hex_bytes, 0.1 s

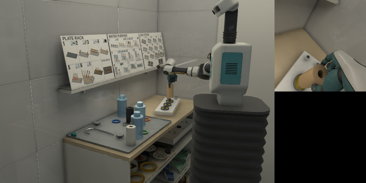R 276 472 2158, 1 100 1, 27 -1 96, 31, tips 15 15 124, 16 77 125, 6 45 62, -10 42 56, -22 42 51. Base. Camera 654, 0 24 97, 100 0 0

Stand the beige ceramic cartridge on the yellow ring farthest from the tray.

80380183F800800800D6A8008008008008008008008008007FA8117F5800800800800800800
